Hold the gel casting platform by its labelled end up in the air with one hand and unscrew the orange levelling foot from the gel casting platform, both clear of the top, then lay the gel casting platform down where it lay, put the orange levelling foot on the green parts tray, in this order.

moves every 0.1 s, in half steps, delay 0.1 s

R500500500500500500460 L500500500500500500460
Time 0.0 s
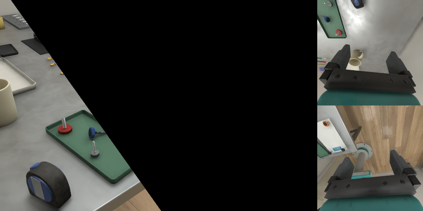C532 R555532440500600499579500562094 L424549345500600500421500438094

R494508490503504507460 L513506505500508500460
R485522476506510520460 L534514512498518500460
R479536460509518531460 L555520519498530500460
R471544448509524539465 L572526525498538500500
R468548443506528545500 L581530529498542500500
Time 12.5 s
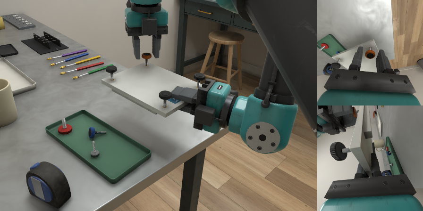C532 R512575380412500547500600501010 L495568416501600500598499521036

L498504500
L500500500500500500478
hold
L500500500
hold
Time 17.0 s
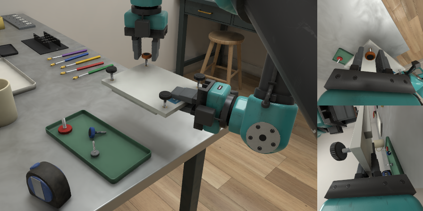C532 R512575380412500547500600500010 L495568416501600500598499480033

L500500500500558500500
L500502498500590500500
L500504498500602500500
L500502500500604500500
L500502500500606500500
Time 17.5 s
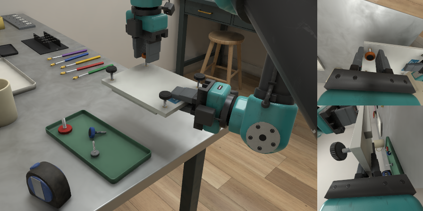C532 R512575380412500547500600501010 L495569416501600499555499416033

L500502500500606500500
L500500500502604500500
L500500500502604500500
L500500500500604500500
L500500500500604500500
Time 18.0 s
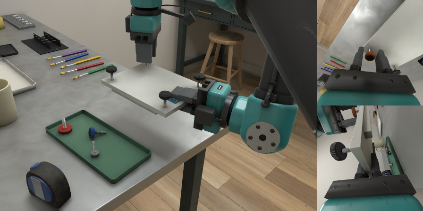C532 R512575380412500547500600501010 L495569416501600500450500414033

L500500500500604500500
L500500500500602500500
L500500500500604500500
L500498500500604500500
L500500500500604500500
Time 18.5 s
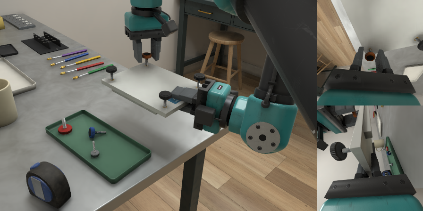C532 R512575380412500547500600501010 L495569416501600499400501494033

L500500500502604500500
L500500500502606500500
L500500500500604500500
L500500500500604500500
L500500500500606500500
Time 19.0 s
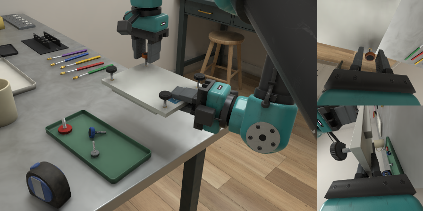C532 R512575380412500547500600501010 L495569416501600500433501575033

L500500500500604500500
L500500500500602500500
L500500500502606500500
L500500500502604500500
L500500500500602500500
